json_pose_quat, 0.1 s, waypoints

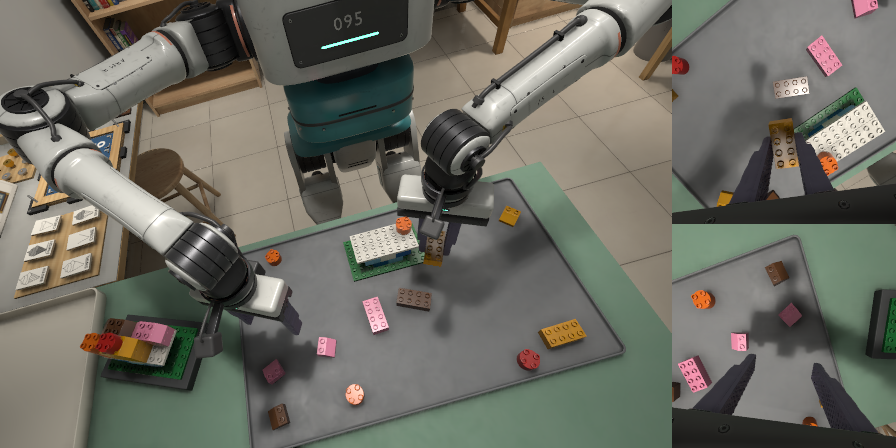R 502 -255 881, 0 0 -100, -44 -90 0, 79. L 445 59 891, 0 0 -100, -44 -90 0, 30. Base. Camera 718 -96 1470, -54 -1 -84, 21 97 -15
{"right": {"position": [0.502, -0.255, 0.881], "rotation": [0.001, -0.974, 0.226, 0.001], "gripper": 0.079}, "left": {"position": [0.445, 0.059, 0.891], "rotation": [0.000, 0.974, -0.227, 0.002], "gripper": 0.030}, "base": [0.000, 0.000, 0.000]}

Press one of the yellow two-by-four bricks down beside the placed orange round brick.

{"right": {"rotation": [0.000, -0.975, 0.223, 0.001]}, "left": {"position": [0.414, 0.028, 0.899], "rotation": [-0.001, 0.905, -0.426, 0.000], "gripper": 0.000}}
